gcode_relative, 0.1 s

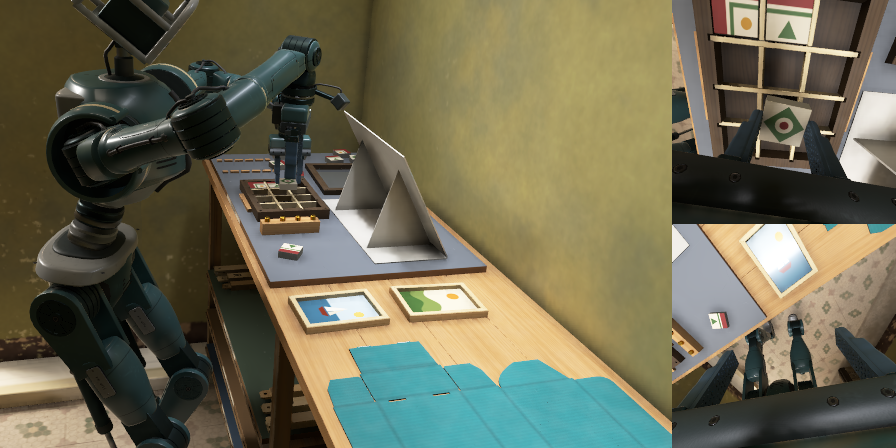R 398 -124 1175, 0 0 -100, 0 -100 0, 110. L 339 403 958, 0 0 -100, 97 23 0, 47. Base. Camera 508 -1411 1590, -1 92 -38, 100 5 8

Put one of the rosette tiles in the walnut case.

T2 G91 G1 X-6.9 Y13.2 Z-6.1 A-0.7 B0.3 C2.2 S37.6
